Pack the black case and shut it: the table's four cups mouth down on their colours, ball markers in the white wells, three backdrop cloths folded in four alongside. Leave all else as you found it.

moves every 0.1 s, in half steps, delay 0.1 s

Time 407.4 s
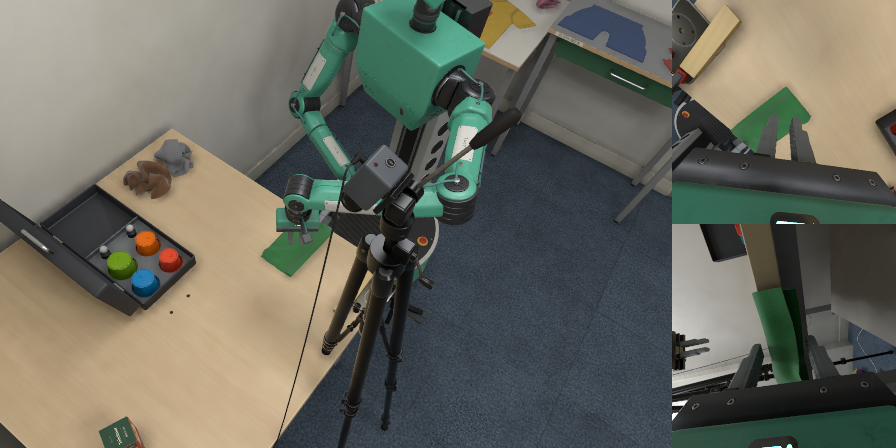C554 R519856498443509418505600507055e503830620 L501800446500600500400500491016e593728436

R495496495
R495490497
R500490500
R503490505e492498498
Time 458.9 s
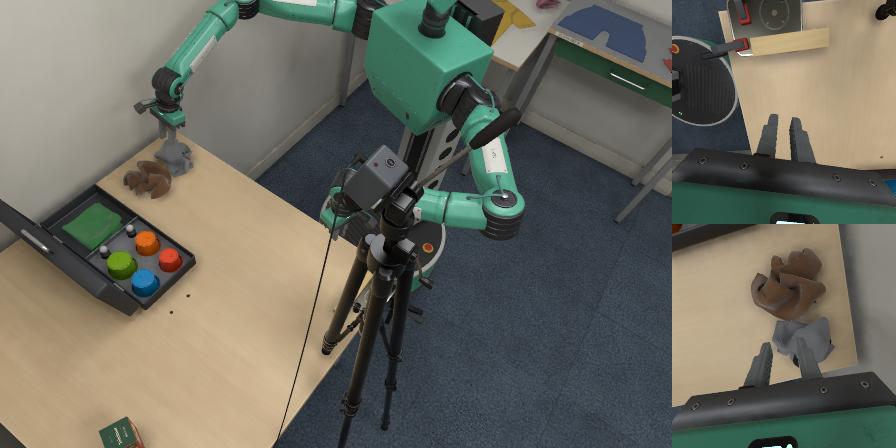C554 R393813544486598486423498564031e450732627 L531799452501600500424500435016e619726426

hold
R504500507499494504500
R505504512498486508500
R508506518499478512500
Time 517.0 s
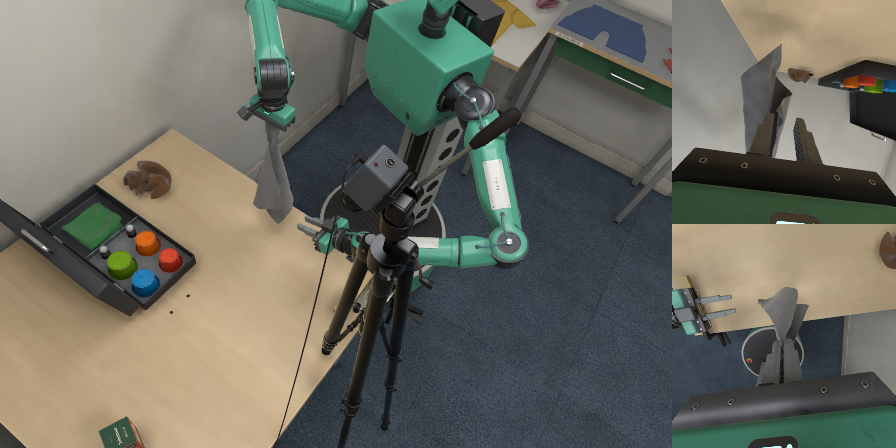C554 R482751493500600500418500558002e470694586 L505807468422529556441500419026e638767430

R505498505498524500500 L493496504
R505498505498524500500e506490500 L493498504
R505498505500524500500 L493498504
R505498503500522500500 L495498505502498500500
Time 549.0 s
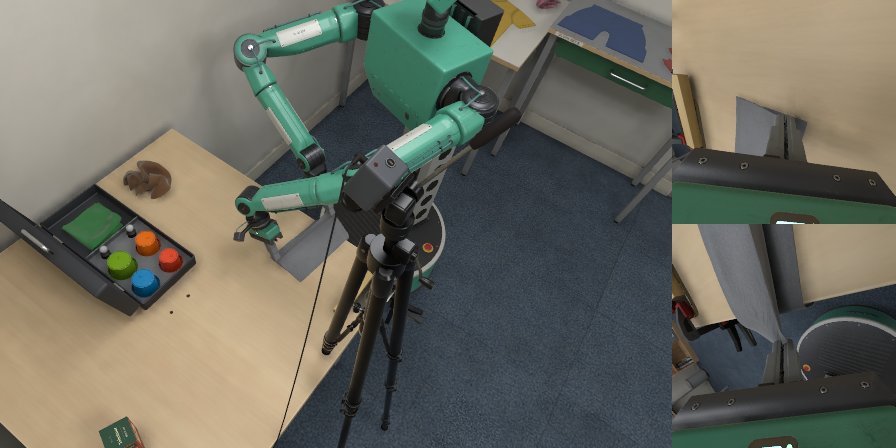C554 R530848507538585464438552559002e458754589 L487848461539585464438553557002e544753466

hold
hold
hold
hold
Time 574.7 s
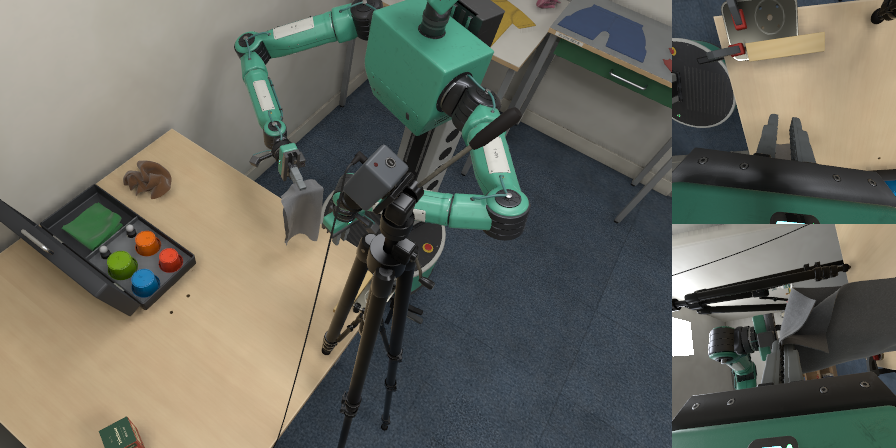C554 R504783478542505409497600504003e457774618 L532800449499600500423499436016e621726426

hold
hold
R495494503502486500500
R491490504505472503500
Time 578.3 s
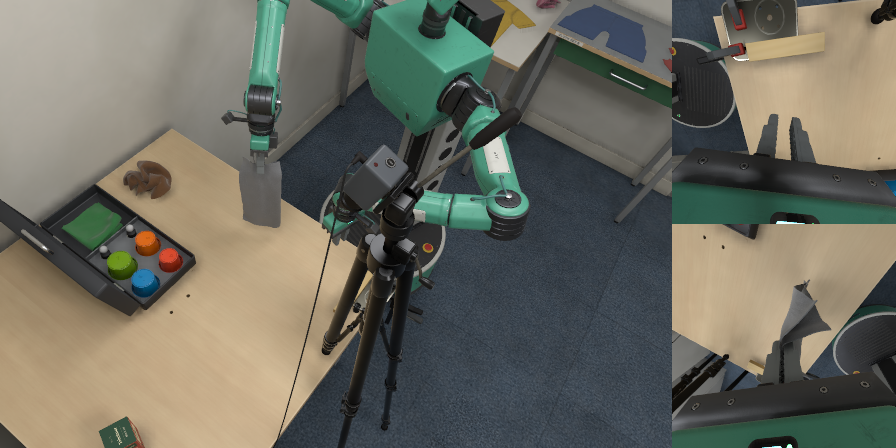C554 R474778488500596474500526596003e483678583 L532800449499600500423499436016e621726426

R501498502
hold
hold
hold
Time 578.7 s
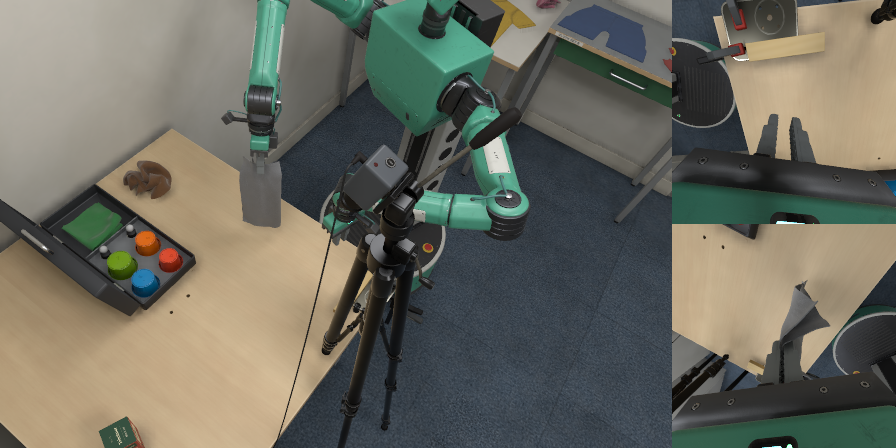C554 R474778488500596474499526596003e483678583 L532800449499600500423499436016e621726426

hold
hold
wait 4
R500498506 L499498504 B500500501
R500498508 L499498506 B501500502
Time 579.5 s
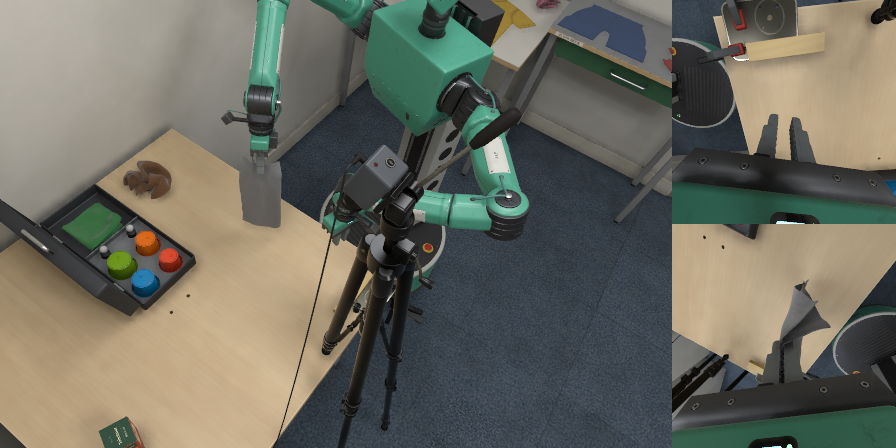C554 R474778488500596474499526596003e483678583 L532800449499600500423499436016e621726426

R499498512500502500500 L496496509 B502500504
R496498516500504500500 L493498511500502500500 B503499506
R495498519500504500500 L491498512500504500500 B503499508
R496498524500504500500 L490498516500504500500 B504499510
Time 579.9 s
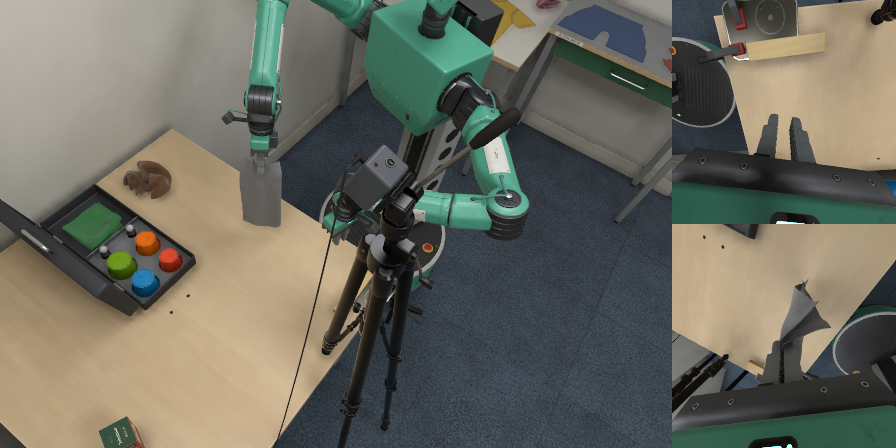C554 R474778488500596474500526596003e482676582 L532800449499600500423500436016e621726426

R495498528500504500500 L487496517500504500500 B505499511
R492498531500506500500 L487498519500506500500 B505498513
R491500535500506500500 L484498521500506500500e475494502 B506499514
R493498537500506500500 L483498525500506500500e470492503 B507499516
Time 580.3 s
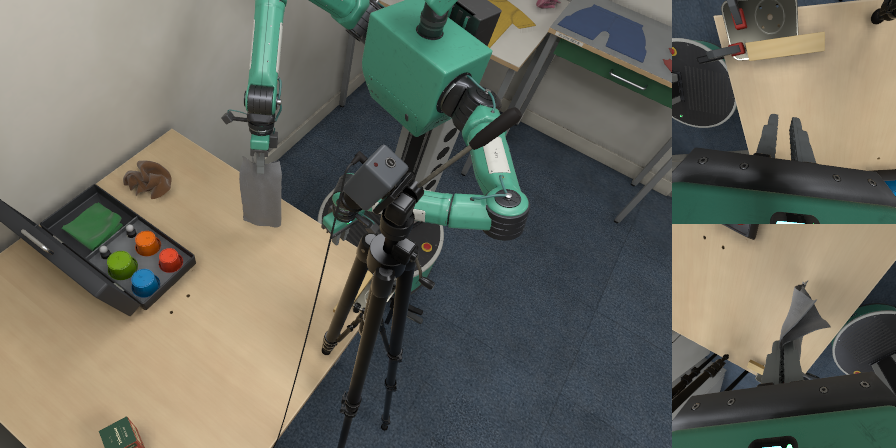C554 R474778488500596473500527596003e480674581 L532800449499600500423500436016e620725426

R492498539500506500500 L481496526500508500500 B508498518
R490498541502508500500 L479500526500508500500 B507498519
R488498547500510500500 L476498529500508500500 B508498520
R490498549500508500500 L476498531500508500500 B509498521
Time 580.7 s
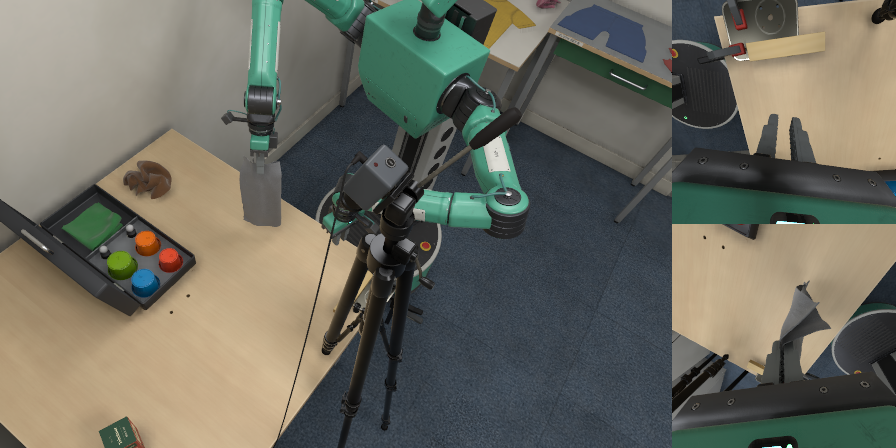C554 R474778488500596474500526596003e477671579 L532800449500600500423500436016e620724426

R490498549500508500500 L478496532500508500500 B509498522
R487498550502510500500e487494536 L475498533500510500500 B509498523
R489498553502510500500e477500542 L475498533500510502500 B510498523
R488498555500510500500e472502547 L473498534500510502500 B511497525
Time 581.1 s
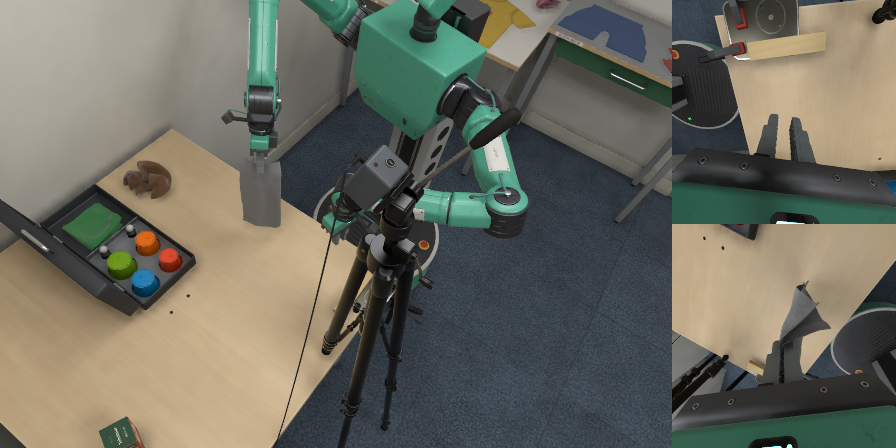C554 R474778488499597474500526597003e472668577 L532800449500600500423500436016e620724426

R484498554500510500500e472504547 L471498534500510500500 B510497525
R486498554500510498500e471506548 L473498534500510500500 B510497525
R488498557500510498500e469508550 L474498537500510500500 B511498525
R490498557500510500500e468510552 L475498535500510500500 B511498526
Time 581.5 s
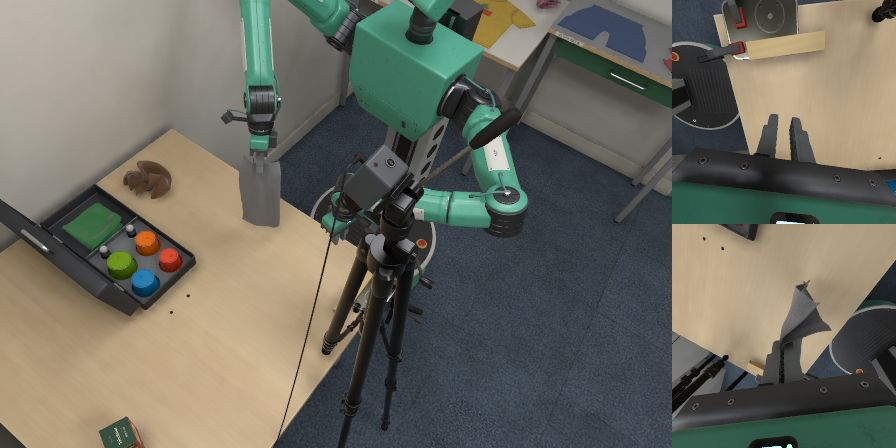C554 R474778488500596474500526596003e463668576 L531800449499600500423500436016e620723426

R488500555502510500500e469512550 L473498534500510500500 B510498525
R488500555502510500500e469514550 L473498534500510500500 B510498525
R488496555500510500500e469514550 L475498535500510500500 B511498525
R489498553500510500500e469516550 L475500533500510500500 B510497525
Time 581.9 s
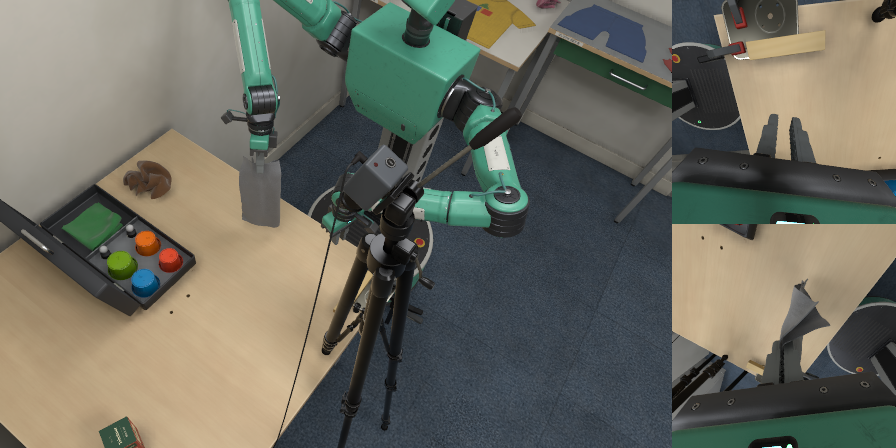C554 R474778488500597474500526597003e453670576 L531800449500600500423500436016e619723426

R487498550500510500500e471518548 L476500531500510500500 B510497524
R489498551500510500500e471520548 L476498531500510500500 B510498523
R490498549500510500500e472522547 L476496531500508502500 B510498522
R491500543502508500500e473522543 L479498528500508502500 B508498521
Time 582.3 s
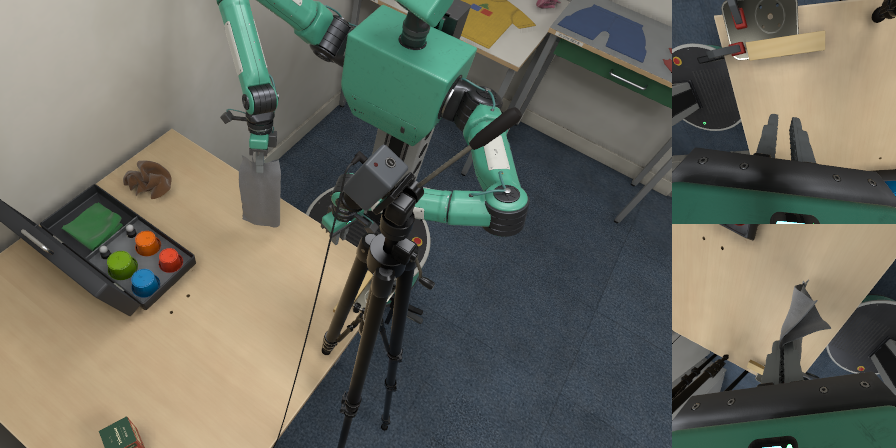C554 R474778488501596473500527596003e444673575 L531800449500600500423500436016e619723426

R491498543502508500500e475522541 L481498528500508500500 B508498520
R494496542500508502500e476520539 L481498526500508500500 B508498518
R494498540500506500500e477520535 L482498524500506500500 B508498518
R492500533500506500500e480520532 L483498520500506500500 B507499516
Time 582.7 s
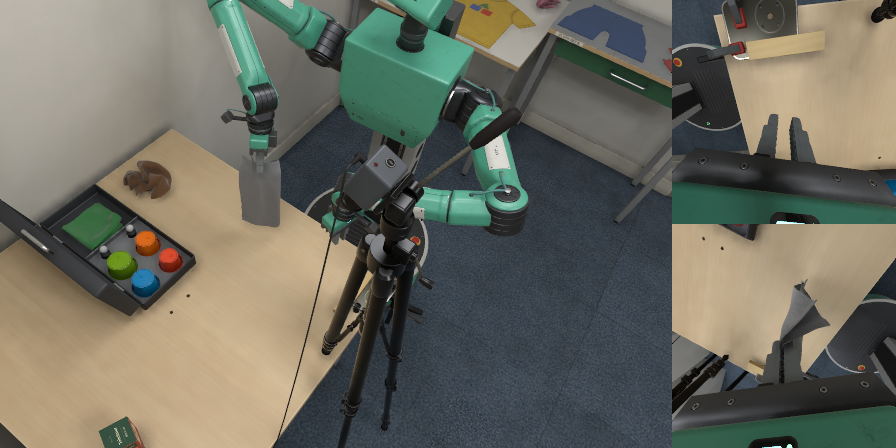C554 R474777488500596473500527596003e436678574 L531800449500600500423500436016e619723427

R493500529500506500500e483520529 L487498519500506500500 B506499515
R497498528500506500500e485518527 L489498518500506500500 B505499513
R498496526e488516522 L492498516 B504499511
R497498522502504500500e487514517 L492498515500504500500 B504499509
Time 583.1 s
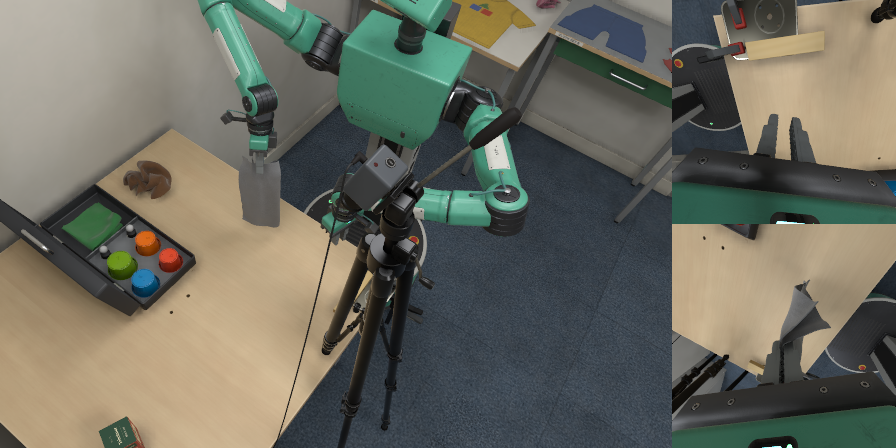C554 R474778488501596473500527596003e431681574 L531800449500600500423500436016e619723427

R498498518e491514512 L493500513 B503499508
R499498512500502502500e492510508 L494500509 B503499506
R500498510500502502500 L499498506500502502500 B502499504
R502498507500502500500 L501496504 B501500502
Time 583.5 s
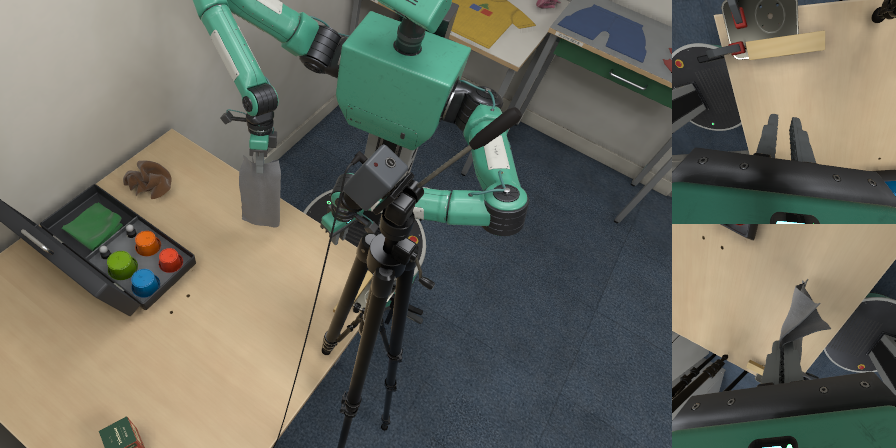C554 R473778488500596474499526596003e429683573 L531800449500600500423500436016e619723427

hold
hold
hold
hold
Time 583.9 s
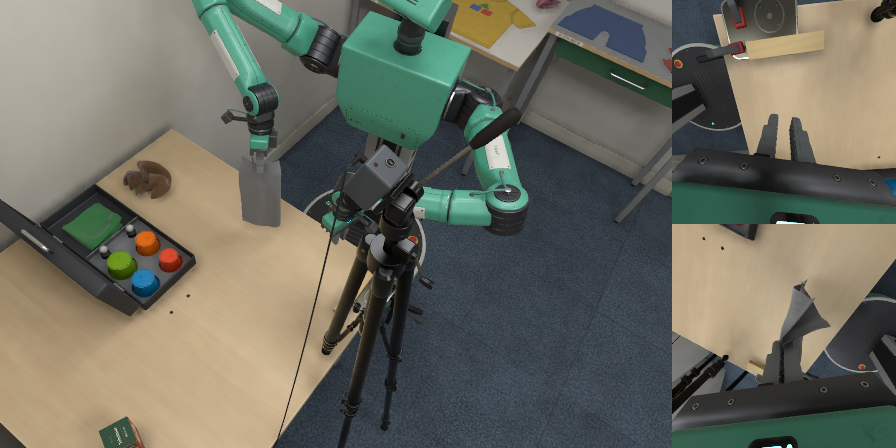C554 R474778488500597474500526597003e429683573 L531800449499600500423499436016e620723427

hold
hold
hold
hold
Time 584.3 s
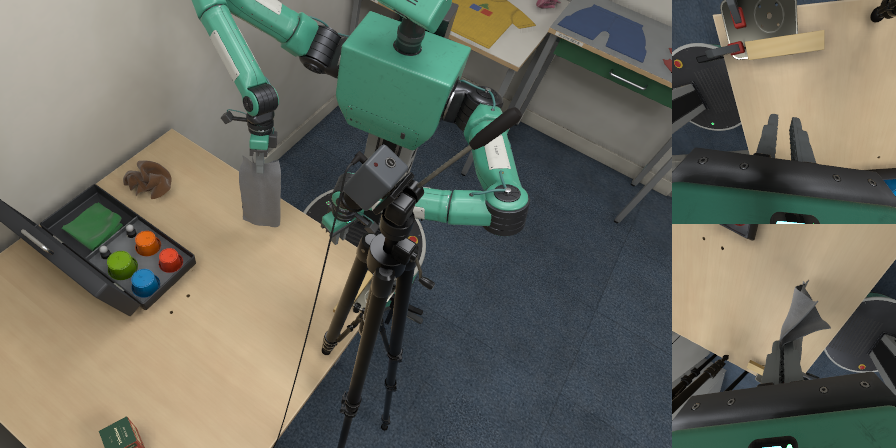C554 R474778488500597474500526597003e429683573 L531800449499600500423499436016e620723427

hold
hold
hold
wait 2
R486496505500504500500e484522513
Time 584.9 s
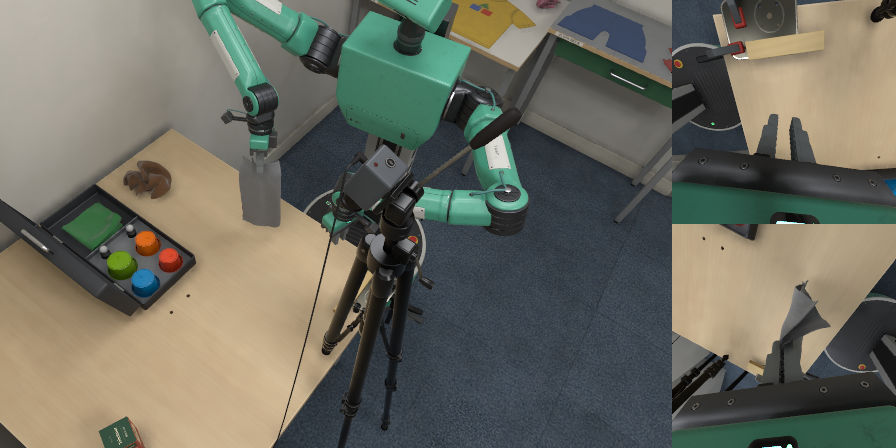C554 R474778488500597474500526597003e429683573 L531800449499600500423499436016e620723427

R469494509500508500500e470546530
R447494514500512500500e459570549
R434492516500514500500e461580556
R428492517500514500500e467582558
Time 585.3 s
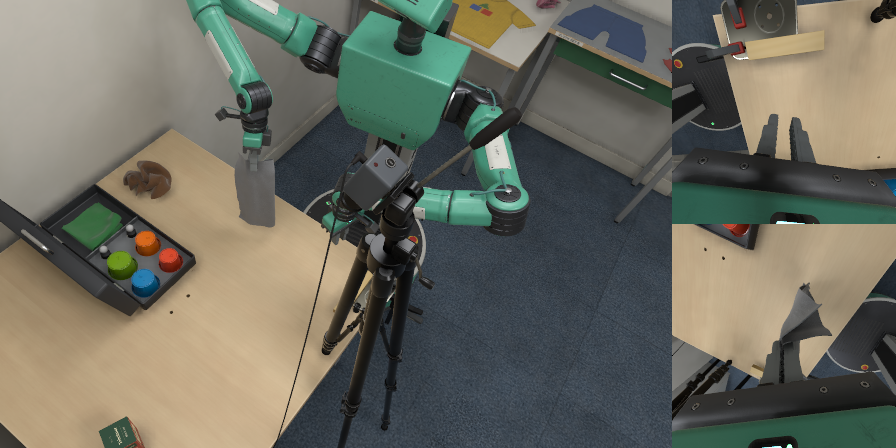C554 R466777490499596474506526596003e421696583 L531800449499600500423499436016e620723427

R428492517501516502500e470582554
R430490515501516502500e476580546
R430490515500516502500e485570542
R428490515500516500500e490564539
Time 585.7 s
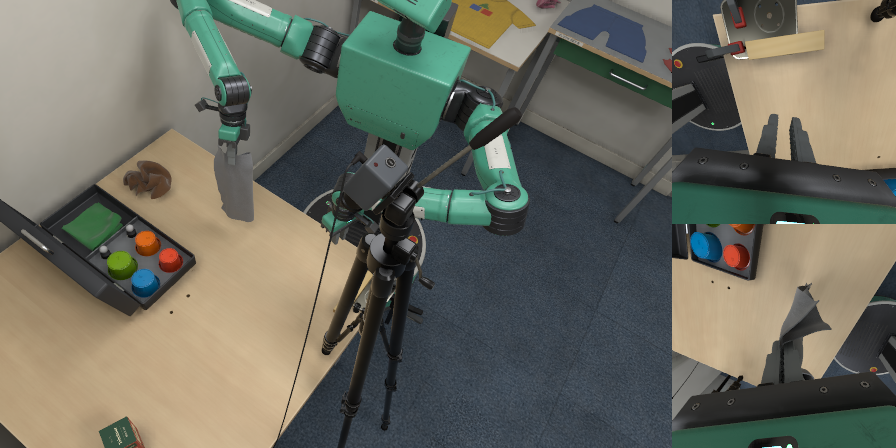C554 R450775493496597474516526595003e417713594 L531800449499600500423499436016e620723427

R430492517500516500500e494560533
R430492517502516500500e495552528
R430490517500516502500
R428492517500514502500
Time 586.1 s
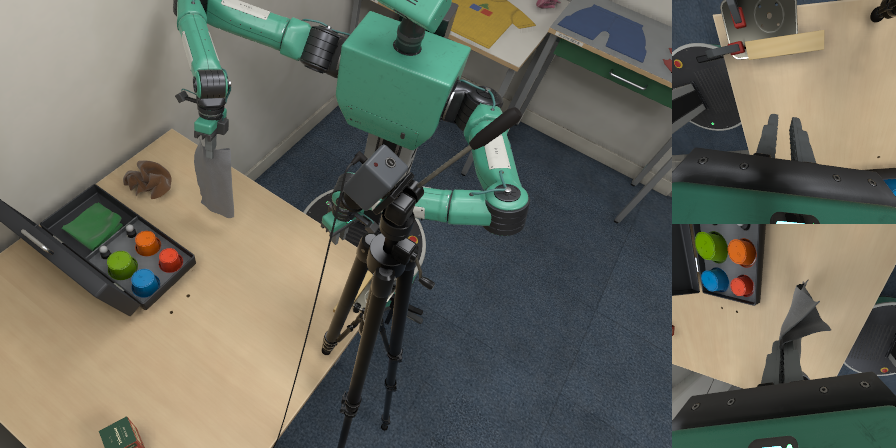C554 R434774497494597475527525593003e416725601 L531800449499600500423499436016e620723427

R430492517500514502500
R430494517500512502500
R430494515500510502500
R428496517500510502500
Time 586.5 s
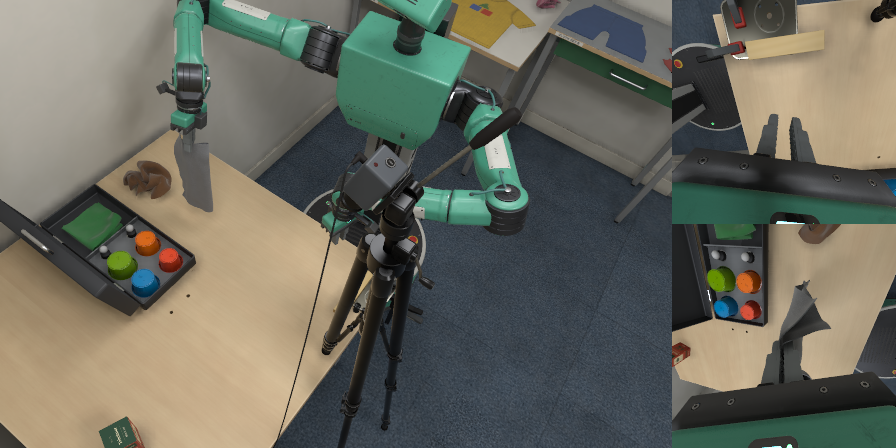C554 R419773500491597475535526590003e417729607 L531800449499600500423499436016e620723427

R430496517498510501500
R432496518498510501500
R432498518498510501500
R430498517500510502500
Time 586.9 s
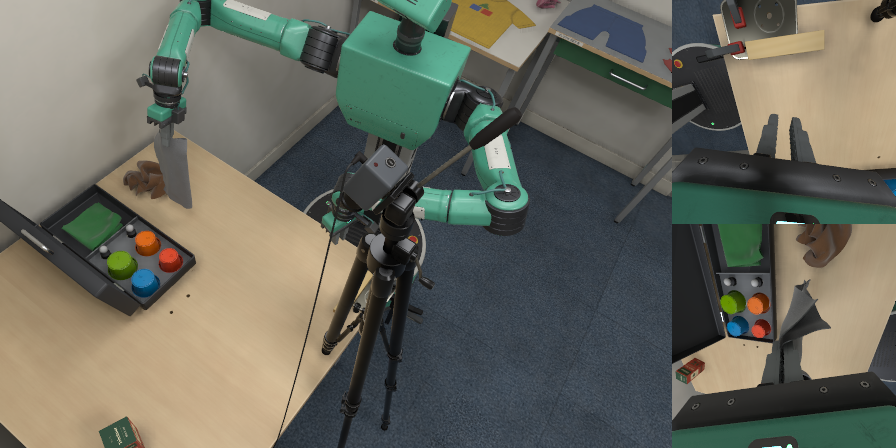C554 R404773504489596475541527587003e418732610 L531800449499600500423499436016e620723427

R430496517499508504500
R430496517497510503500
R429496519498510501500
R429496519500510502500
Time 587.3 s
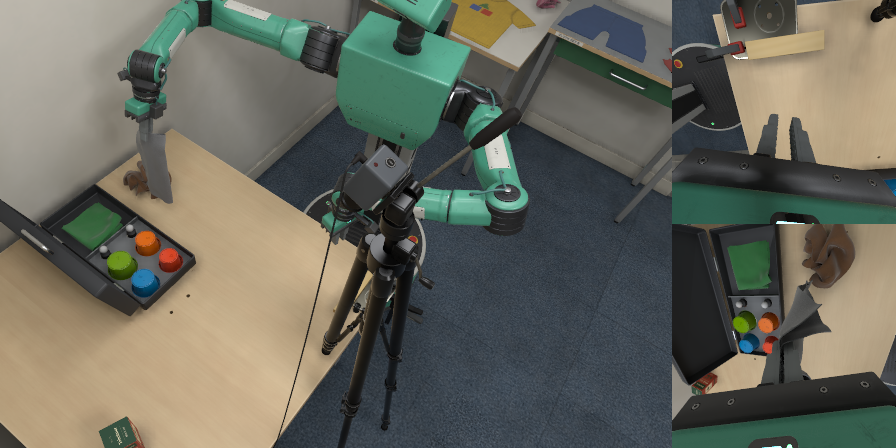C554 R388773507486596475547529584003e418733611 L531800449499600500423499436016e620723427

R430496517500510502500
R430496515498510501500e498488491
R432496518498508501500e500486492
R442496516497508503500
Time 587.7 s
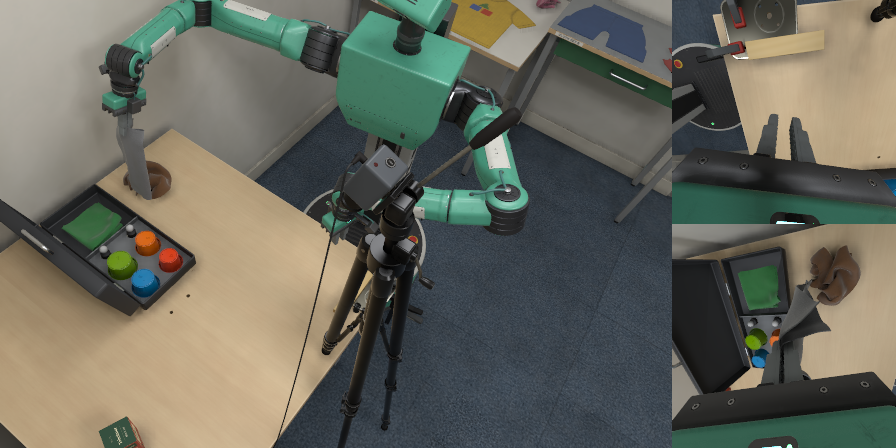C554 R373772510484595475552530580003e418731610 L531800449499600500423499436016e620722427

R458496512
R478496505500504502500
hold
R504496501
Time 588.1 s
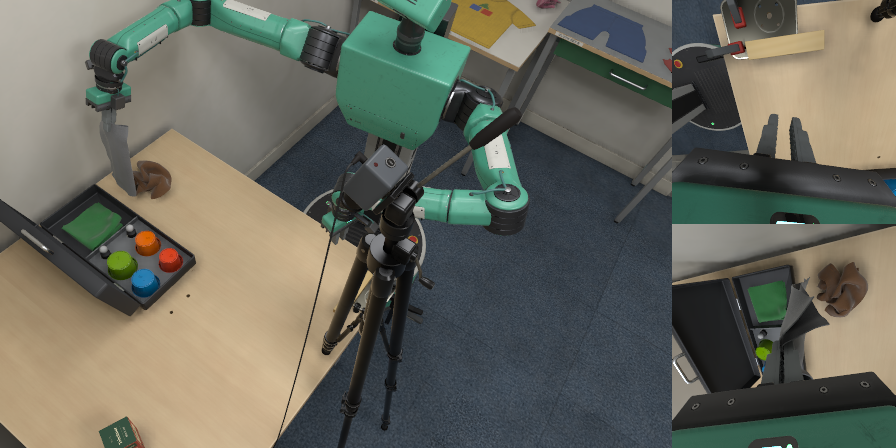C554 R365773512482595475555531578003e417731609 L531800449499600500423499436016e620723427

hold
hold
hold
R506496501
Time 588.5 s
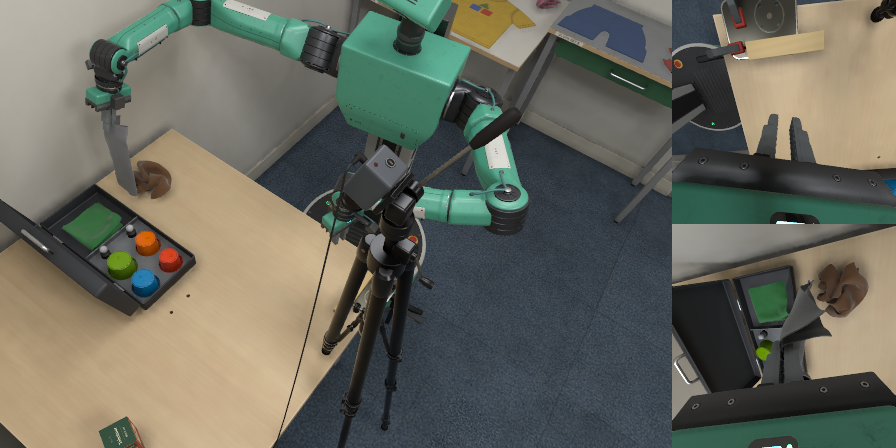C554 R365772513482595475554531578003e417731609 L531800449499600500423499436016e620723427

R508496500
R506496500
hold
hold
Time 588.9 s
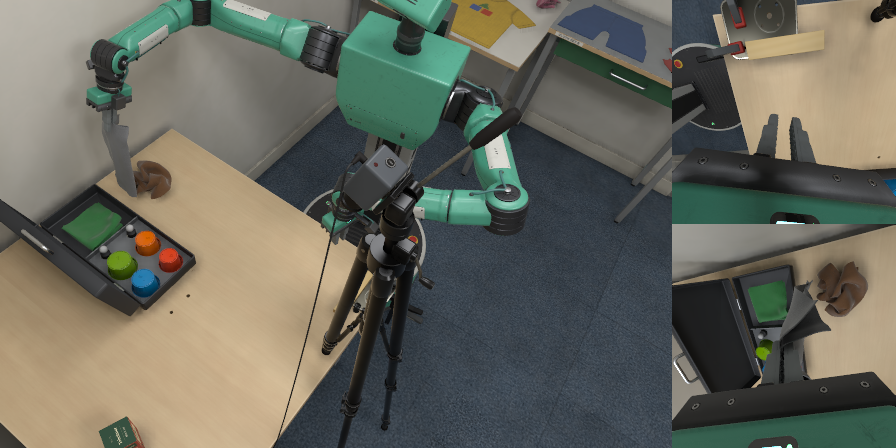C554 R366772512482595475554531578003e417731609 L531800449499600500423499436016e620723427

hold
hold
hold
hold
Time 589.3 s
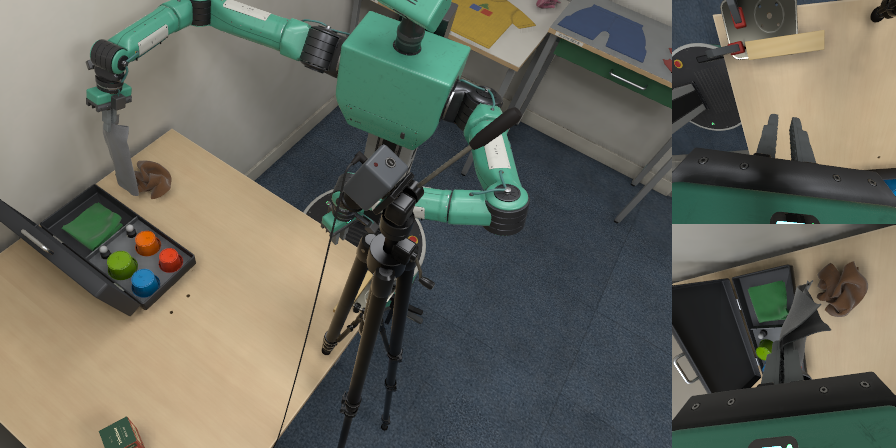C554 R365772512482595475554531578003e417731609 L531800449499600500423499436016e620723427

hold
hold
hold
hold
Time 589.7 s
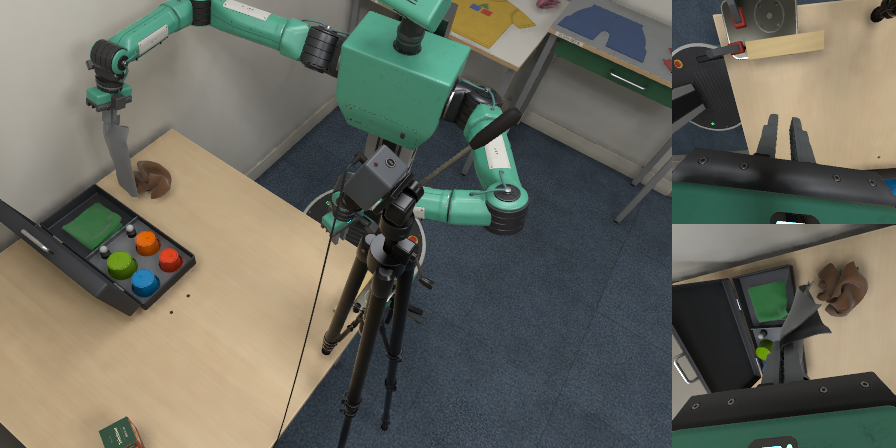C554 R365772512482595475554531578003e417731609 L531800449499600500423499436016e620723427

hold
hold
hold
hold
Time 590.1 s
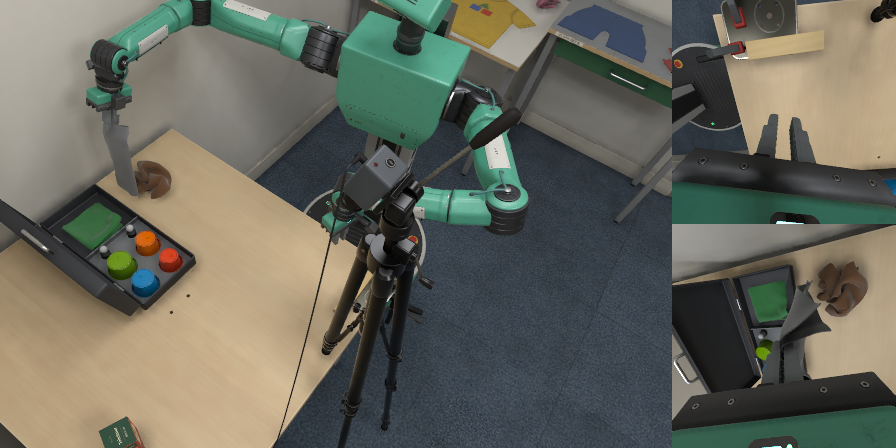C554 R365772512482595475554531578003e417731609 L531800449499600500423499436016e620723427

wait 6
R496498493500498500500
R488500483498494501500
R481502470498492501500
R476504465498492501500
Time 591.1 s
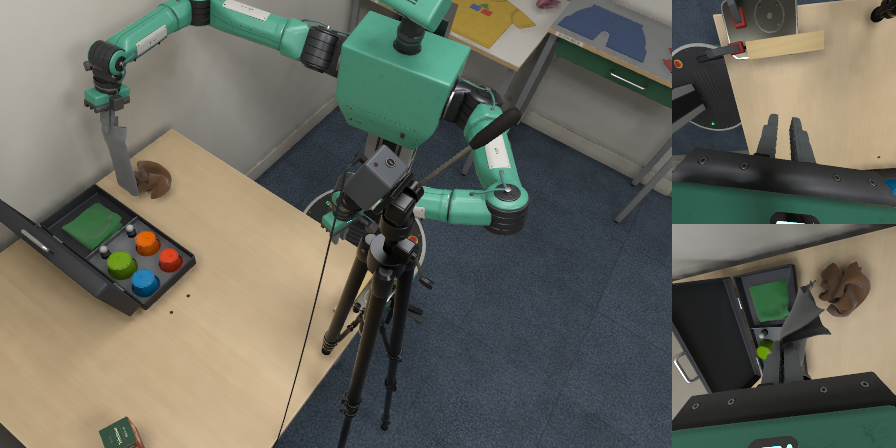C554 R363773510483595473552532579003e416729606 L531800449499600500423499436016e620723427

R473504460498490501500
R474506463497490503500
R479510468497492503500
R484514475495494503500
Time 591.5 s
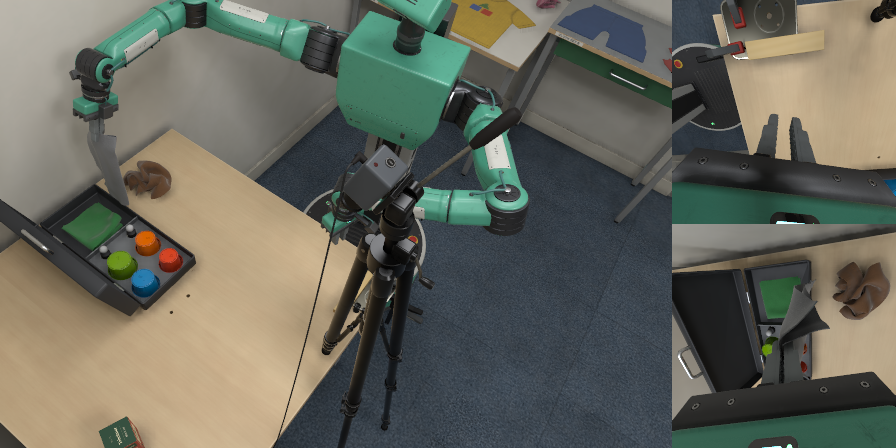C554 R357775502484594471546533582003e415725597 L531800449499600500423499436016e620723427

R486520480496494501500
R488522481498494501500
R490522483
R493522486498498501500
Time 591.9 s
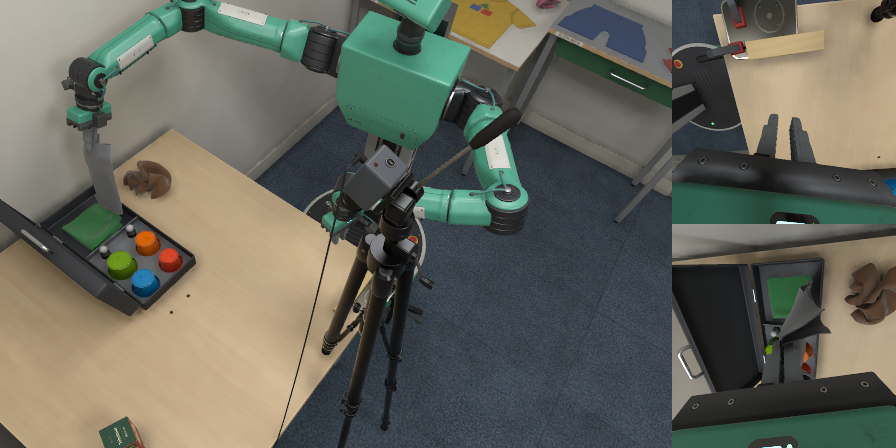C554 R354780497484594469543535583003e414725592 L531800449499600500423499436016e620723427

R495520488
R496520491498500501500
R495518488497502503500
R493516488497502503500
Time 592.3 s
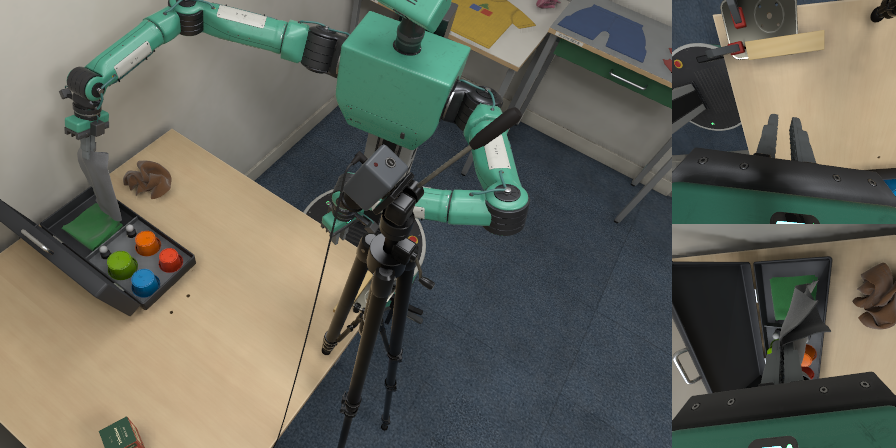C554 R352785494484593467542536583003e414726589 L531800449499600500423499436016e620723427

R490512483495502503500
R490510481
R488508481495502503500
R489508479495502503500
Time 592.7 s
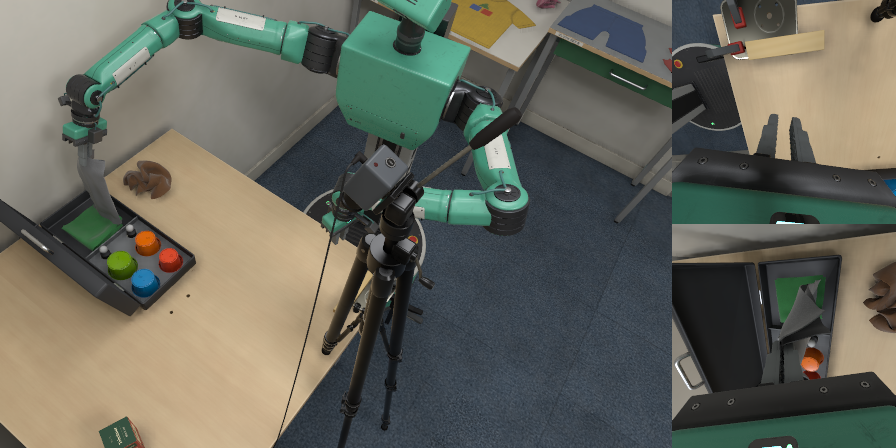C554 R350788490482592465543539582003e413727585 L531800449499600500423499436016e620723427

R487508478495504503500
R485506476495504503500
R485508478495506503500
R487512476495504503500
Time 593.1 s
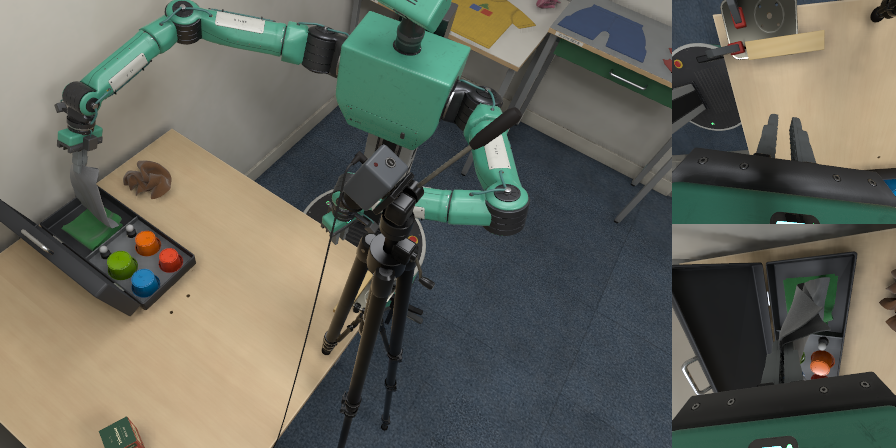C554 R346790485480591463544542579003e413727580 L531800449499600500423499436016e620723427

R487516478495504505500
R487520478495504505500
R487522478493504504500
R487522478493504504500
